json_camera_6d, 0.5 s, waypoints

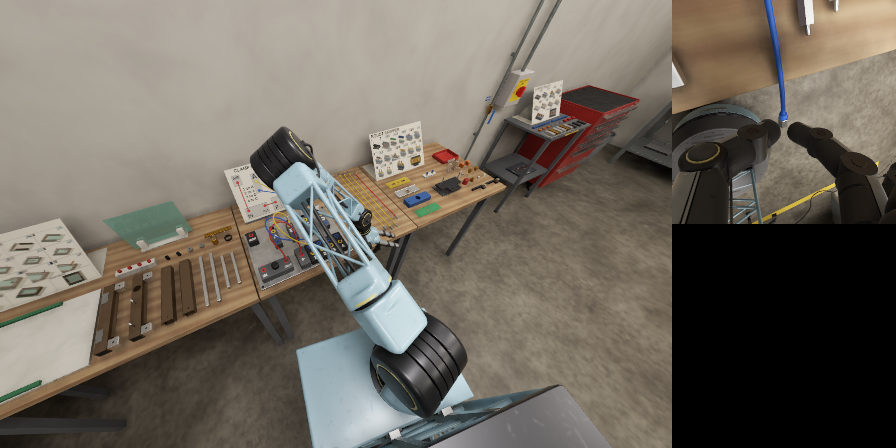R 178 133 1130, 31 59 74, 92 -37 -9, 6, tips 0 -16 176, 30 123 158, 0 14 178, -30 122 160. Base. Head -17 49. Camera 1836, 0 -66 -75
{"arm": {"position": [0.178, 0.133, 1.130], "rotation": [-0.221, -0.717, 0.661, 0.924, -0.370, -0.093], "gripper": 0.006, "thumb": [0.000, -0.016, 0.176], "index": [0.030, 0.123, 0.158], "middle": [0.000, 0.014, 0.178], "ring": [-0.030, 0.122, 0.160]}, "base": [0.000, 0.000, 0.000], "head": [-0.300, 0.850]}

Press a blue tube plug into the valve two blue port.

{"arm": {"position": [0.183, 0.156, 1.134], "rotation": [-0.154, -0.720, 0.677, 0.920, -0.355, -0.168], "gripper": 0.024, "thumb": [0.000, -0.025, 0.176], "index": [0.030, 0.125, 0.157], "middle": [0.000, 0.023, 0.178], "ring": [-0.030, 0.125, 0.157]}, "base": [0.000, 0.000, 0.000], "head": [-0.298, 0.850]}
